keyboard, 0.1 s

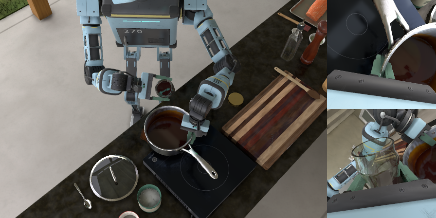R 17 1183 824, 98 19 -5, -14 53 -83, 77. L 114 1310 643, -15 95 -27, -97 -8 25, 7. Camera 1421, 0 85 52, 100 0 0

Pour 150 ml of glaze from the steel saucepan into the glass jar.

R> a1 f1 s8 i4 l1 x10 L> x6
